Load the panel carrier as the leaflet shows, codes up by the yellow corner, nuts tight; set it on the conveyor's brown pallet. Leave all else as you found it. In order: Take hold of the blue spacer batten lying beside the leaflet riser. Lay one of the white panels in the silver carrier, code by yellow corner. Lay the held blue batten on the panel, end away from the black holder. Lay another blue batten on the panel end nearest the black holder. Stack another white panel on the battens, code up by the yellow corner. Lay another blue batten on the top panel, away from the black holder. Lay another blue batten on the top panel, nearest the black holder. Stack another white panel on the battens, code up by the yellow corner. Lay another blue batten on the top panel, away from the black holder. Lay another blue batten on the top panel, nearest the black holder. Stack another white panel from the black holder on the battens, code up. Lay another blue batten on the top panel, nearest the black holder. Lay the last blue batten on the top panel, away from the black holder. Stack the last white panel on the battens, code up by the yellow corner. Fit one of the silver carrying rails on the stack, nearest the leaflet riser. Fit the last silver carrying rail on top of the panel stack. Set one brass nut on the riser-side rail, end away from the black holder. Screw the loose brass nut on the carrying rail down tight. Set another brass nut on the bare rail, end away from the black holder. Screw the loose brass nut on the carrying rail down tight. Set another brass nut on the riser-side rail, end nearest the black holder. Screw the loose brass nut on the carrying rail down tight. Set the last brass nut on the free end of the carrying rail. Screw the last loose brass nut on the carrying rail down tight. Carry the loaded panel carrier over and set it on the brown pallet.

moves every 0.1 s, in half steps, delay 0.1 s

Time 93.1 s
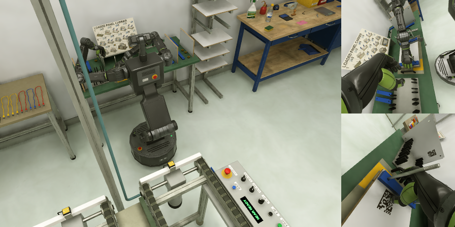C547 R369890756488596524411499455053t515514624i521585625m504579625r487580621l472581610e459813786 L344823725500600500438500422026t515473624i521433625m504432625r488432622l472430609e311829661

R507498495 L503498503t500496500i500502500m500502500
R511482495503500501500i500497500 L508504529500502500500t499508502i500495501m500498501
R517462499503502501500 L513512562500504500500
R534444508501506502500 L519518587500506500500t499508502i500496501
R552436515496510502500 L521520599501506502500
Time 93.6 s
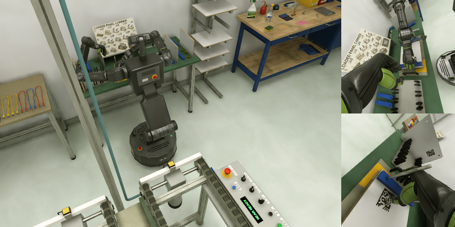C547 R372884757489597523409500458050t515514624i521579625m504579625r487580621l472582610e464808787 L346826737501600499436500423024t515473624i521433625m504433625r488432622l472430609e312831673

R567432522493512499500e572450507 L521522604501506502500
R576432527492514497500 L519522605503506501500
R577432529491512495500 L517522605502506499500
R577430529490510496500 L515522604502506499500
R578428531490508496500 L515520593
